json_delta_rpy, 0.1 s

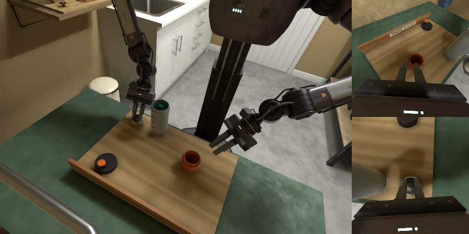R 346 -325 39, 50 0 -87, 1 -100 0, 18. L 461 19 135, 44 -60 -67, -81 -59 0, 20. Base. Camera 879 -42 644, -70 -14 -70, -30 95 10

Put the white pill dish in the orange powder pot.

{"left": {"position": {"x": 6.7, "y": 15.4, "z": -12.7}, "rotation": {"roll": -0.7, "pitch": -0.5, "yaw": 0.2}}}
